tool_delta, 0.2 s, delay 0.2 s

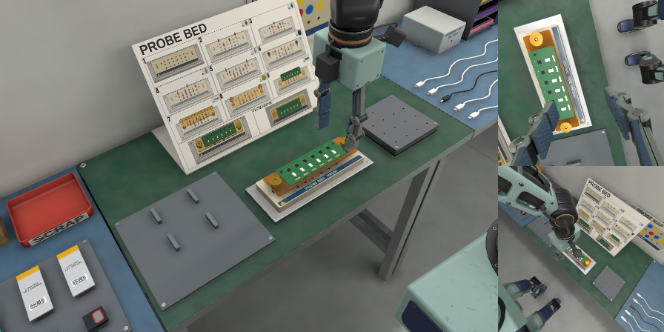R 135 498 557, 0 100 0, 57 0 -82, 64. Base. Camera 690, -4 72 69, 100 5 0

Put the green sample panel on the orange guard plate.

done
